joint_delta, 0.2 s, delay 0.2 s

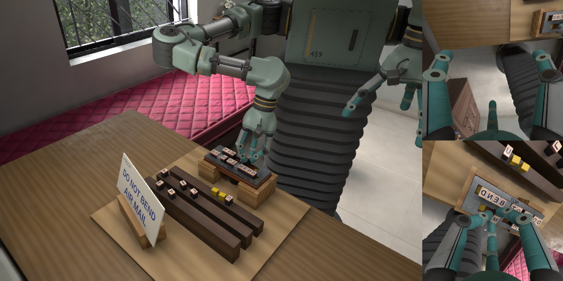R joints 86 39 -102 133 -148 109 -4, 399 -173 126, 20 -11 -97, -42 -91 1, 11, tips 0 -8 146, 15 7 148, -15 7 148. L joints 115 29 -97 102 -103 110 -54, 463 111 344, 0 0 -100, 0 -100 0, 142, tips 0 82 147, 71 -41 147, -71 -41 147. Torso joints 404. Base. Camera 1075 -82 659, -78 -24 -58, -30 95 0

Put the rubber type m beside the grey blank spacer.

R504498490493508507489489t500501499i493499497m507498498 B500500500
